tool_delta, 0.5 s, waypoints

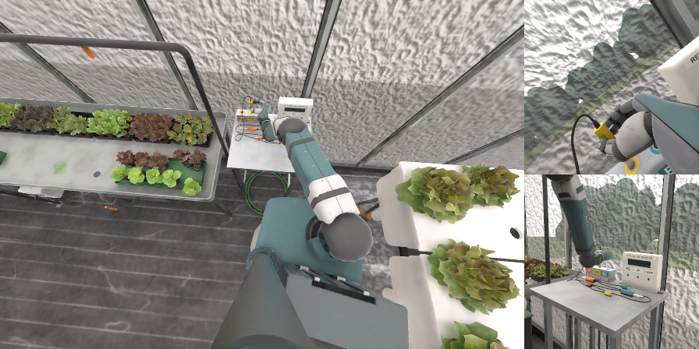R -59 794 745, -80 13 58, 58 -4 81, 17, tips 16 31 124, 24 63 125, 6 64 125. Camera 935, 0 93 36, 100 0 0

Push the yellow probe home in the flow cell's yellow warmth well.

R477499503500500500483t505538481i496479491m499482492
